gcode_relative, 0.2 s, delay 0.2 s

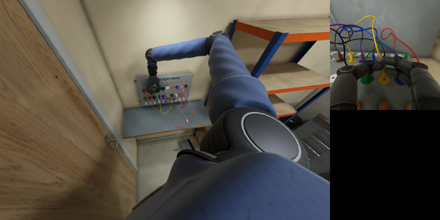R 801 -586 254, 9 -4 -100, 57 82 2, 0, tips 0 -13 159, 15 3 159, -15 12 161. Base. Head -44 46. Camera 115 -66 914, 49 -48 -73, -70 -72 0

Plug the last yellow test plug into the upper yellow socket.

G91 G1 X2.0 Y-1.3 Z0.8
M100 (thumb) 0.0 3.5 -2.4
M100 (index) 0.0 -2.8 -1.9
M100 (middle) 0.0 -2.9 -1.9
